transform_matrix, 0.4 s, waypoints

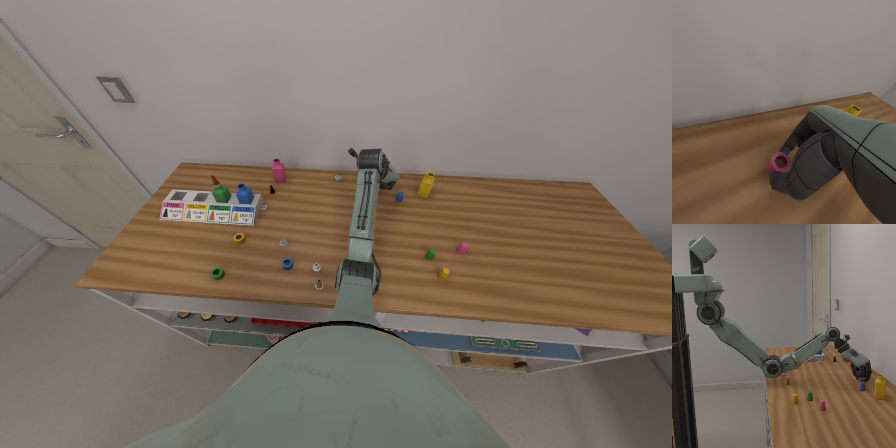R 812 -101 30, 20 16 -97, 61 -79 0, 17, tips 19 30 148, 20 80 150, 8 54 76, -13 51 68. Base. Head 5 50. Camera 107 6 638, 64 5 -77, 8 -100 0
matrix: 0.763 0.615 0.199 0.812 0.594 -0.789 0.159 -0.101 0.255 -0.003 -0.967 0.030; gripper: 0.017; thumb: 0.019 0.030 0.148; index: 0.020 0.080 0.150; middle: 0.008 0.054 0.076; ring: -0.013 0.051 0.068
base: 0.000 0.000 0.000
head: 0.080 0.879

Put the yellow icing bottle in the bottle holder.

matrix: 0.763 0.615 0.199 0.813 0.594 -0.789 0.159 -0.101 0.255 -0.003 -0.967 0.022; gripper: 0.002; thumb: 0.020 0.039 0.146; index: 0.021 0.071 0.148
head: 0.082 0.880
